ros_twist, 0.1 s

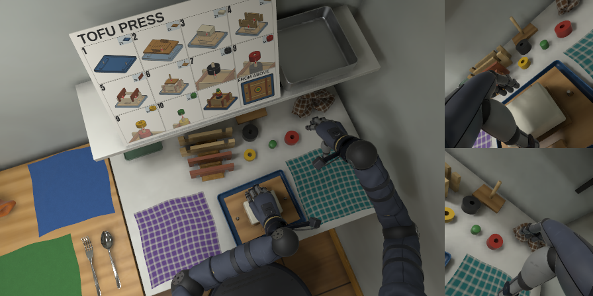R 550 -311 175, 0 0 -100, 100 0 0, 96, tips 15 -12 123, 21 106 124, 4 106 125, -13 107 122, -28 104 102. L 431 -99 89, 8 0 -100, -100 2 -8, 95, tips 15 10 123, 21 -100 125, 4 -100 125, -12 -101 122, -28 -100 104. Base. Camera 342 84 1180, 28 -11 -96, -33 -94 1

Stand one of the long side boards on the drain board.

right_twist: {linear: {x: 0.000, y: 0.000, z: 0.000}, angular: {x: 0.00, y: 0.00, z: 0.00}}
right_gripper: {position: 0.096}
right_thumb: {thumb_x: 0.000, thumb_y: 0.000, thumb_z: 0.000}
right_index: {index_x: 0.000, index_y: 0.000, index_z: 0.000}
right_middle: {middle_x: 0.000, middle_y: 0.000, middle_z: 0.000}
right_ring: {ring_x: 0.000, ring_y: 0.000, ring_z: 0.000}
right_little: {little_x: 0.000, little_y: 0.000, little_z: 0.000}
left_twist: {linear: {x: 0.041, y: 0.028, z: 0.066}, angular: {x: -0.02, y: 0.22, z: -0.04}}
left_gripper: {position: 0.093}
left_thumb: {thumb_x: 0.000, thumb_y: 0.000, thumb_z: 0.000}
left_index: {index_x: 0.000, index_y: 0.000, index_z: 0.000}
left_middle: {middle_x: 0.000, middle_y: 0.000, middle_z: 0.000}
left_ring: {ring_x: 0.000, ring_y: 0.000, ring_z: 0.000}
left_little: {little_x: 0.000, little_y: 0.000, little_z: 0.000}
cmd_vel: {linear: {x: 0.000, y: 0.000}, angular: {z: 0.00}}
